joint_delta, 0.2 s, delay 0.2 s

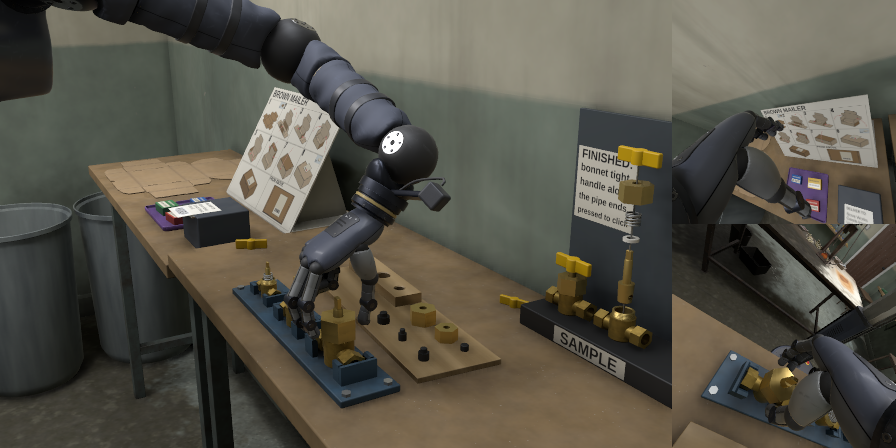R joints 65 30 122 83 -107 -78 107, 84 -603 70, 0 0 -100, -77 63 0, 54, tips 14 12 124, 24 81 125, 7 81 125, -10 40 63, -22 39 57. L joints 93 0 -73 79 53 -98 71, 580 -94 427, 0 0 -100, -100 0 0, 96, tips 15 12 123, 21 -106 124, 4 -106 125, -13 -107 122, -28 -104 102. Torso joints 853. Base. Camera -624 -1000 448, 83 47 -30, 48 -88 -3

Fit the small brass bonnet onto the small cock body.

R518497478523493490484499t500500500i500499500m500500500r500500503l500500503 L500501500501500500500500 B500500500
